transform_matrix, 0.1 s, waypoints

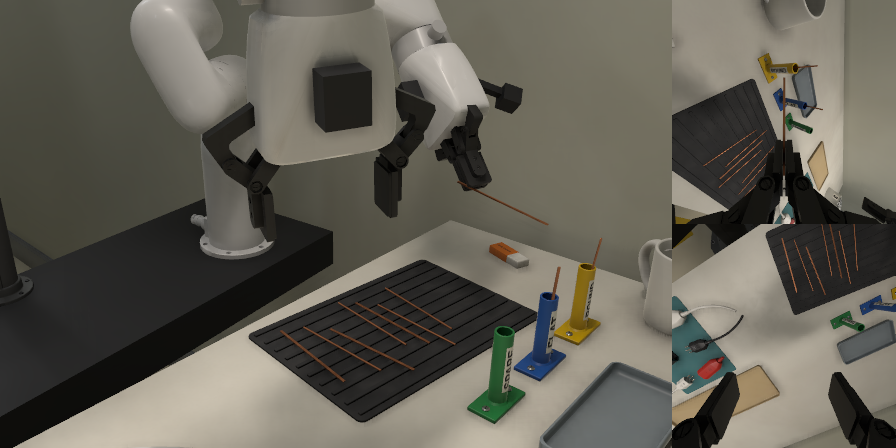R 530 -25 243, -1 7 -100, 56 83 5, 89. L 493 300 175, 62 -32 -71, 61 -37 70, 2. Camera 825 -405 445, -55 73 -41, 80 60 0
right matrix: -0.829 0.559 -0.015 0.530 0.557 0.827 0.073 -0.025 0.053 0.052 -0.997 0.243; gripper: 0.089
left matrix: 0.493 0.607 0.624 0.493 0.870 -0.373 -0.324 0.300 0.036 0.702 -0.711 0.175; gripper: 0.002

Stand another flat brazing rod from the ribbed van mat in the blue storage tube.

right matrix: -0.829 0.559 -0.015 0.530 0.557 0.828 0.073 -0.025 0.053 0.052 -0.997 0.243
left matrix: -0.083 0.799 0.595 0.551 0.781 0.424 -0.460 0.277 -0.619 0.427 -0.659 0.229; gripper: 0.000
